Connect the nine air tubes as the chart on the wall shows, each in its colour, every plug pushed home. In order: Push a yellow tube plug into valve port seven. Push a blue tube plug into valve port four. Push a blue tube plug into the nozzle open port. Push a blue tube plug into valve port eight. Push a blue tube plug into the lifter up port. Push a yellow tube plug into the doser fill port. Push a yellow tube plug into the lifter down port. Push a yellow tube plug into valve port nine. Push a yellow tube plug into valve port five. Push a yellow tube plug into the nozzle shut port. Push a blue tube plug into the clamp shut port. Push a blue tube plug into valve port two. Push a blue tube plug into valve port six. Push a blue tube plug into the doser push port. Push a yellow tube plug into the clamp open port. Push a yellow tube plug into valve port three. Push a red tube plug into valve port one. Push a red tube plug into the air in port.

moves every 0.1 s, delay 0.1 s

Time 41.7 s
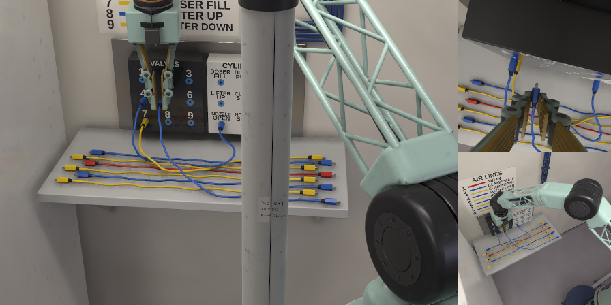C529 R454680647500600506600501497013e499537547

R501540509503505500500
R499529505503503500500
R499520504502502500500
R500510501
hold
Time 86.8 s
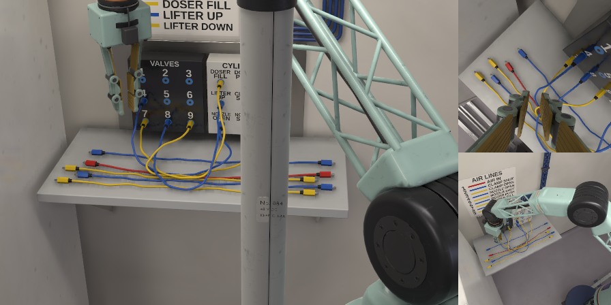C529 R433672629497600506583499555022e489530536

R468501483499482501500
R469502484500482501500
R470506485500482501500
R472512485500483502500
R475522486500483502500
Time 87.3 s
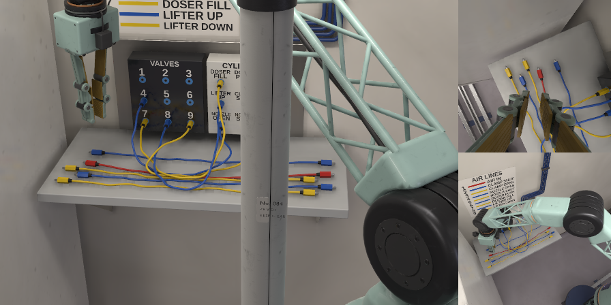C529 R415673620496600504559499581022e480533532

R478530487500482502500
R480536488500482501500
R483536489500483501500
R485532490500485502500
R487527492500488502500
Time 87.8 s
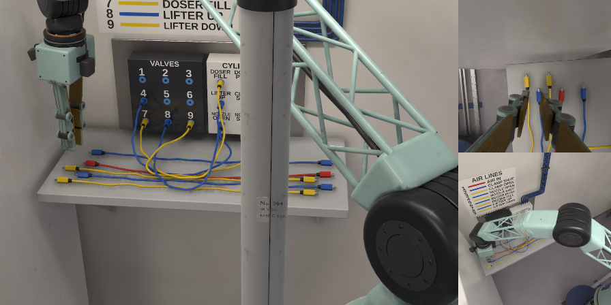C529 R402691613494600502526500597022e470545534

R490520494501491502500
R493513496501494502500
R498506498
hold
hold
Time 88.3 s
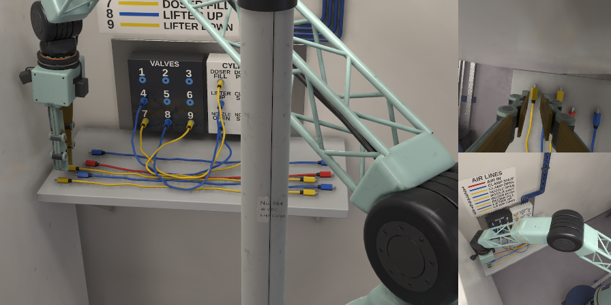C529 R398699611492600501514500599022e468548534

hold
R501510499500499500500
R503519499
R503522500500499500500
R502517500500499500500
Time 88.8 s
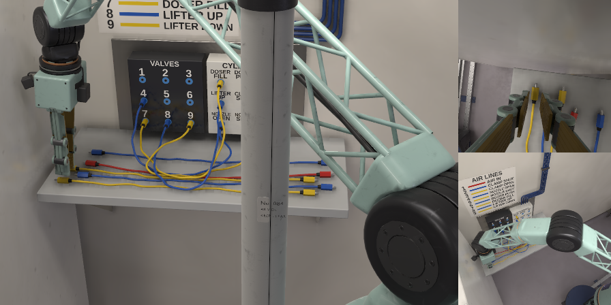C529 R399703610491600501513500599022e467550535

R501513500
R500510500
R500505500
R500502500
R500502500500500500478
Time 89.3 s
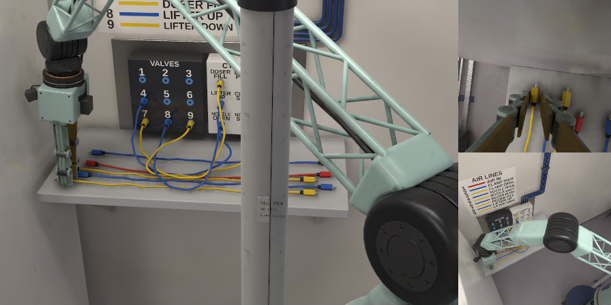C529 R400709611491600501512500599022e467554537

hold
hold
hold
hold
hold
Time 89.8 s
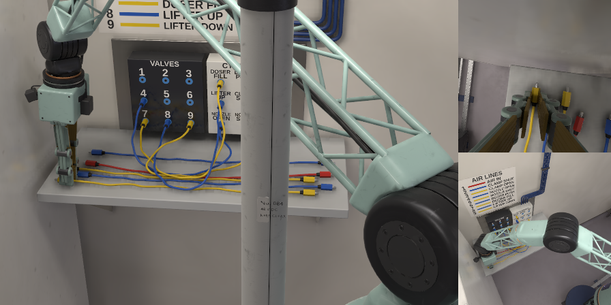C529 R400710611491600501512500599013e467554537

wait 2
R500491499
R501480499500502500500
R505468502500507500500
R510465506500512500500
R514466509499516499500
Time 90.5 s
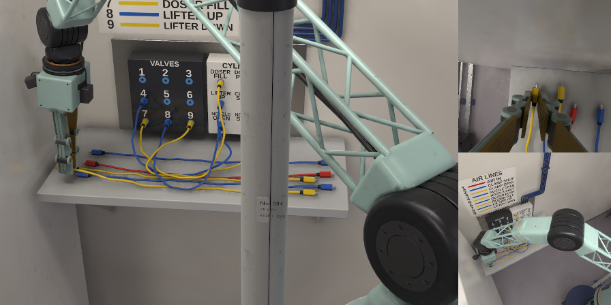C529 R401700611491600503520499598013e469548535

R515470511499518499500
R515473513499519499500
R515473513499519499500
R515472513500519500500
R515474512500519499500
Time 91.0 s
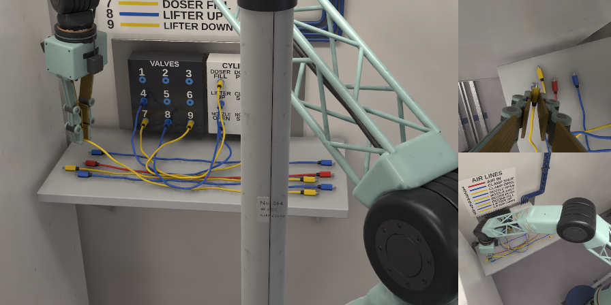C529 R410682618492600505556500583013e478536533

R517478513500518499500
R520481515500518499500
R524486517500519500500
R526490518500519500500
R529495520500519499500
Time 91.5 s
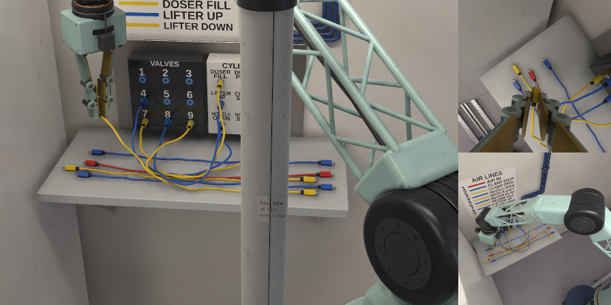C529 R422672626494600507581501558013e485531534

R532498521500518499500
R532500521500518499500
R532500522500519499500
R532501522500519499500
R533501522501519499500
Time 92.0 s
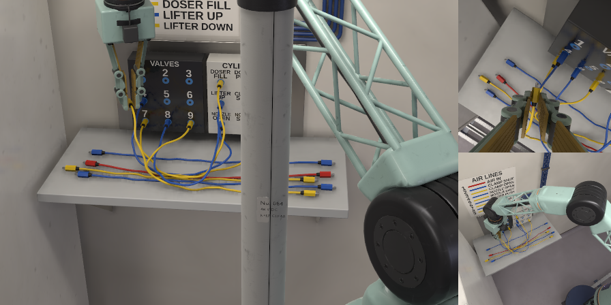C529 R440672638497600507597501525013e494532540

R531502522501518500500
R528506522501518500500
R521515521500516499500
R514521519501513499500
R506521515501509499500
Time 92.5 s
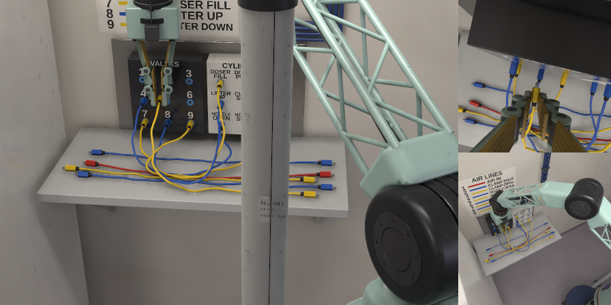C529 R453676648500600507600501496013e499536546

R502516508501506499500
R500508504
hold
hold
hold
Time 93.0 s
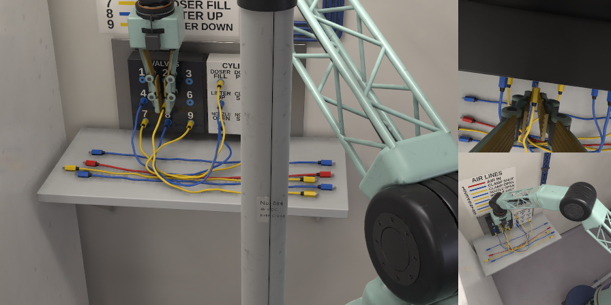C529 R455682651501600508599500488013e499543550

R500501503
R500500506
R500500507
R501500507
R501500507
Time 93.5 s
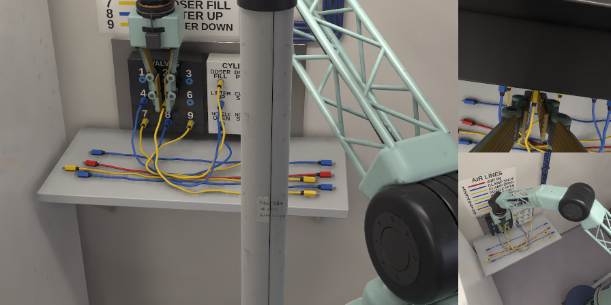C529 R455682653501600508599500489013e499544551

R501500508
R501500509
R501501510
hold
hold
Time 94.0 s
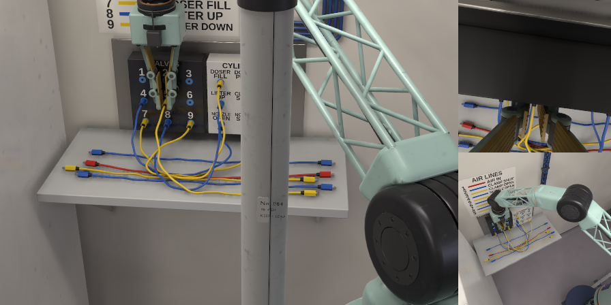C529 R455682656501600507599500488013e499548553

R500501503
R500501501501500500514
R500500500501500500509
hold
hold
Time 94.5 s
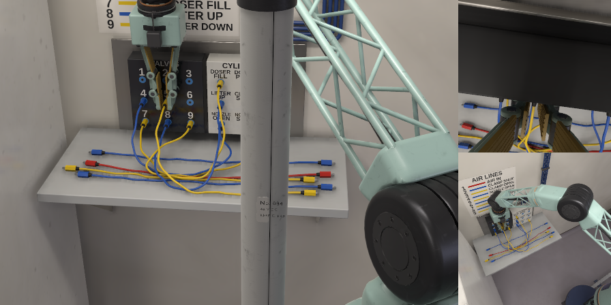C529 R455682656501600508599500488020e499546552

hold
hold
hold
R500491498
R499479495
R499463490
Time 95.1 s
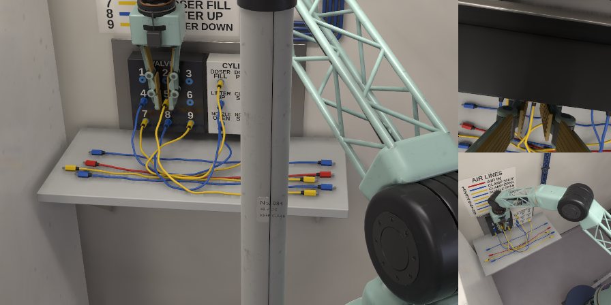C529 R455680655501600509599500488022e499543551

R500455487
R507455483499503500500
R516463480499507500500
R528479477499513500500
R538493475498517500500
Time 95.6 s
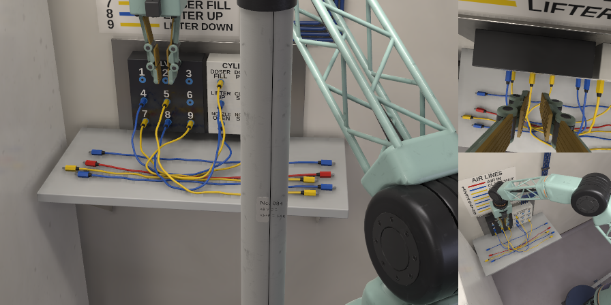C529 R459658647501599510598501481022e505524540

R543500475498519500500
R544500474498519499500
R543499473498519499500
R543500475498519499500
R543500475498519499500
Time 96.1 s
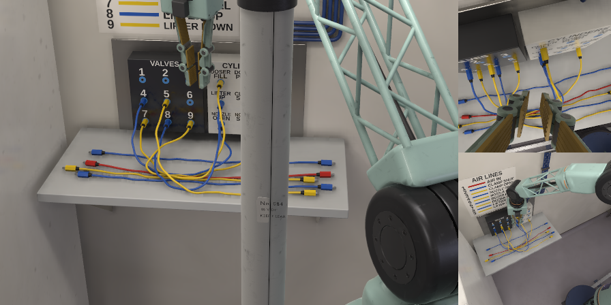C529 R480658633503600509587502451022e515512532

R543499475498519499500
R544499475497519499500
R544500476497519499500
R544500475498519499500
R543500476498519498500
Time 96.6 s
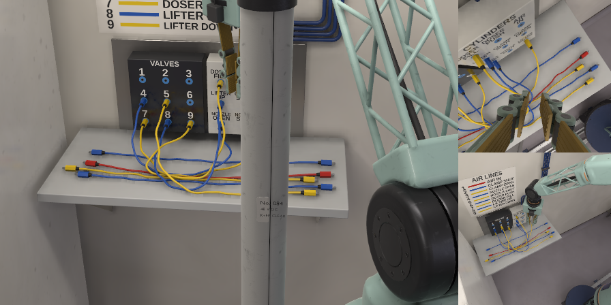C529 R505658618505600506561502421022e530499523

R543502475498519498500
R542505477498519499500
R537515478498518499500
R531528481498518499500
R523542483498518499500
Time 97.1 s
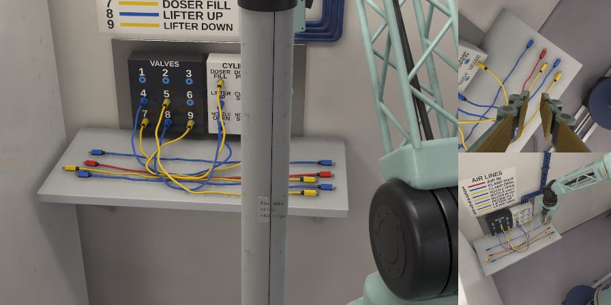C529 R527662604506600503529501404022e540495521

R517548485499517499500
R514550487500516499500
R514548488500515500500
R513543488500513500500
R510536490500510500500
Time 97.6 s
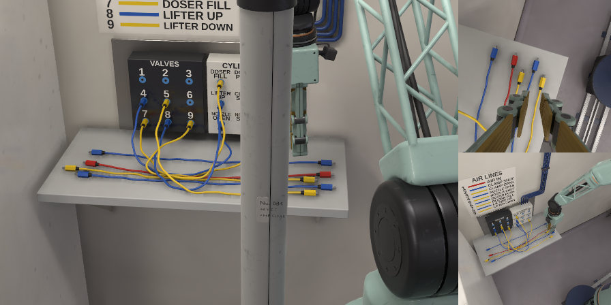C529 R536688596506600500498500400022e542506534

R507526493500508500500
R505517495500505500500
R502508498501503500500
hold
R500500500
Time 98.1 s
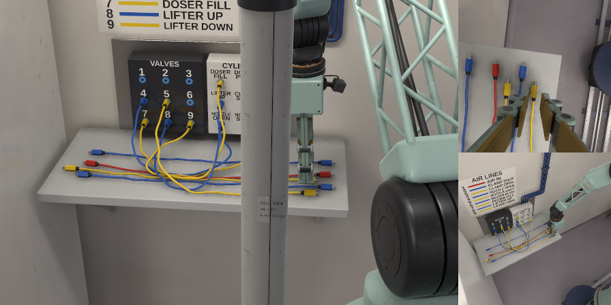C529 R539699594506600499487500401022e542511539

hold
R500501500500499500500
R500509500500498500500
R500518501500497500500
R500521501500497500500
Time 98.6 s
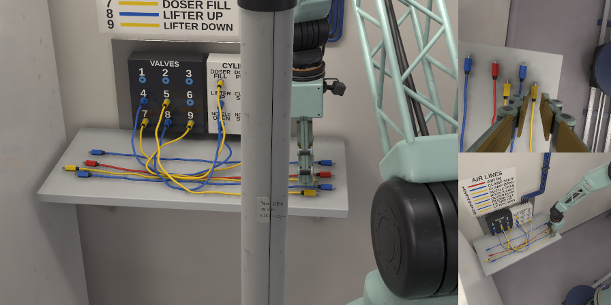C529 R539703594506600499490500401022e542513541

R500518500500497500500
R500513500
R500509500
R500505500
R500503500
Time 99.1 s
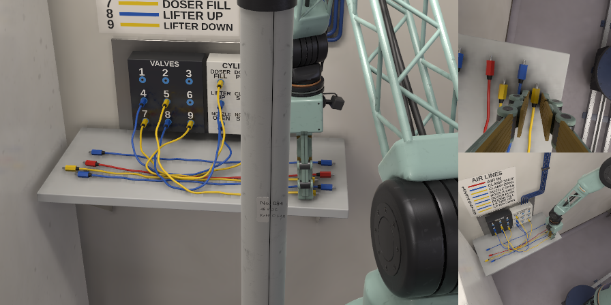C529 R539710594506600499492500400022e541518545

hold
hold
R500502500500500499490
R500502500500500499490
R500502500500500500490
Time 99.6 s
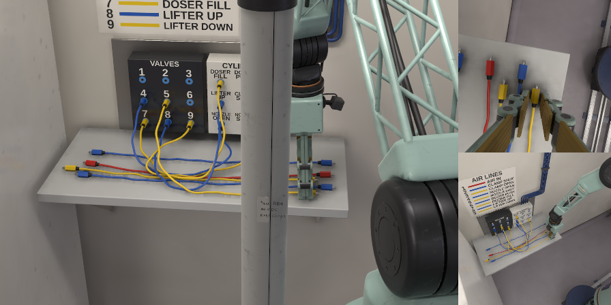C529 R539710594506600499492500400014e541518545

R500502501500500500486
R500502500500500500500
hold
hold
hold
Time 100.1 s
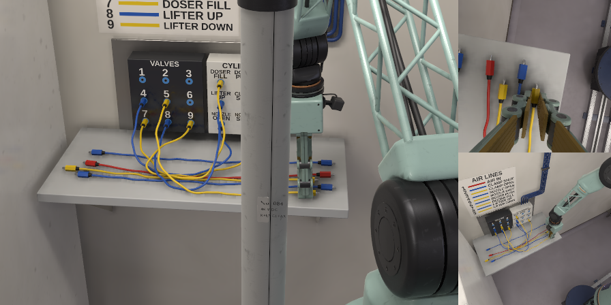C529 R539710594506600500492500400012e541518545

R500492499
R499481499500498500500
R495473503500493500500
R492473509500487499500
R490478513499483499500
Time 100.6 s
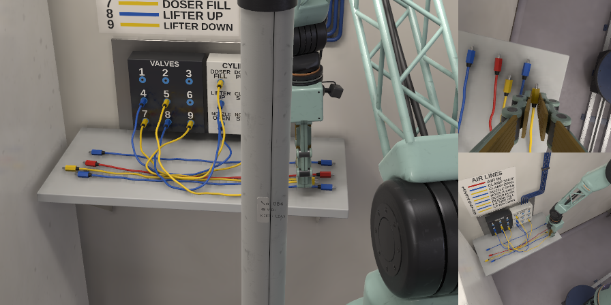C529 R537701595506600501500501400012e541513541

R489483515499482499500
R489486515500482499500
R489487515501482499500
R489486514501481499500
R489487516501481499500
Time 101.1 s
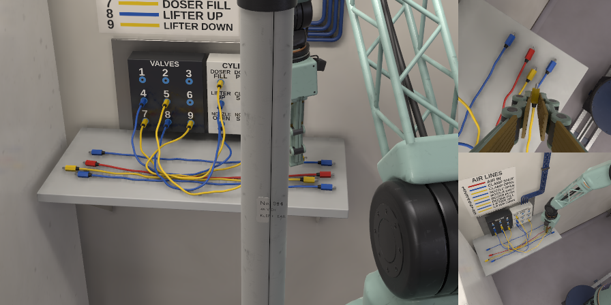C529 R531691604508600503538500407012e537509536

R488488517501482500500
R486490518501482500500
R484493521500481500500
R481496524501481500500
R480499525501482500500
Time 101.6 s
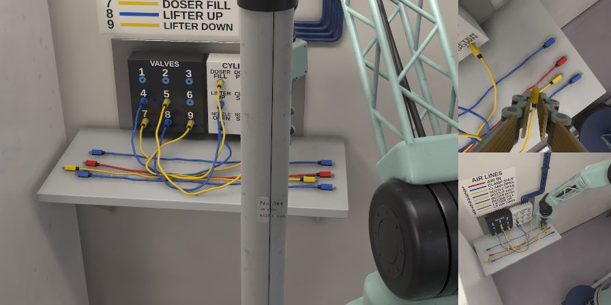C529 R523686615507600506568499427012e534510537

R479501526501482501500
R478501527501481501500
R478501527501481501500
R478500527502482501500
R479500528502482501500
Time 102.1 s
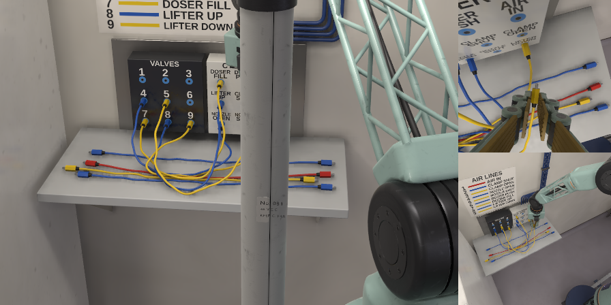C529 R513687628505600507588499452012e529517542

R480502527501482501500
R481506527501482501500
R488516524501485501500
R495524520502488501500
R499524513502492501500
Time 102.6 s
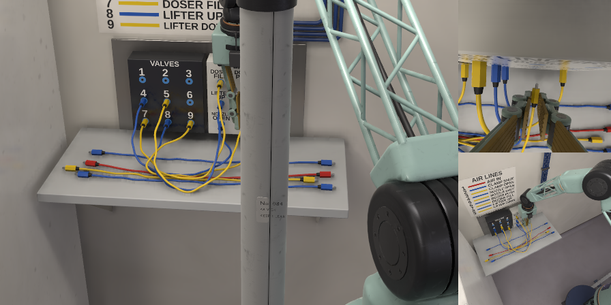C529 R504693643502600507599499484012e525530551

R501516507502496501500
R501508503502498501500
R501503501
hold
hold
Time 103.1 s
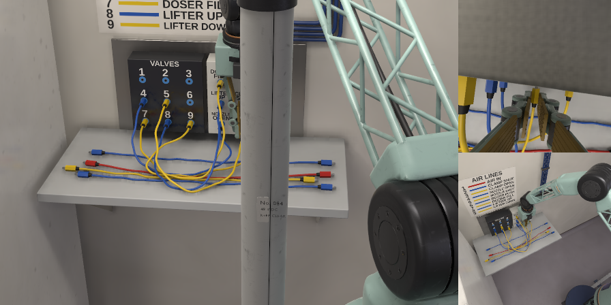C529 R504697645501600509599500489012e525533554

R500500504
R500500508
R501500509
R501501507
R501500507
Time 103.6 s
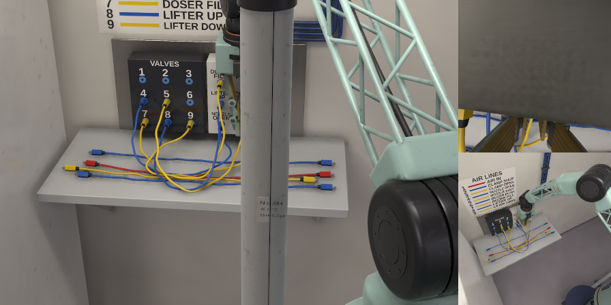C529 R504697648501600509599500489012e526534555

R501500508
R501500509
R501500510
R501500508
hold
